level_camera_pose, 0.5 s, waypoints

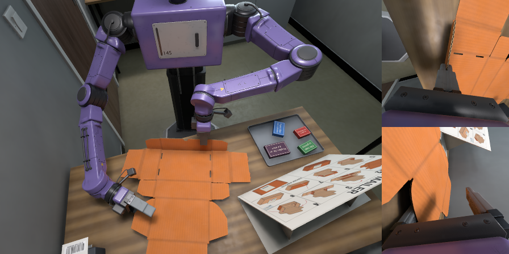R -168 676 129, 88 19 -44, 21 -98 -1, 94. L 16 680 403, -1 97 -24, -6 -24 -97, 2. Base. Camera 1579, -4 82 57, 100 5 0
R458669282588519456521402499094 L504670351499597476494476403002 B500500500

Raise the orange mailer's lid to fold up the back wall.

L504670351499597476494476403092
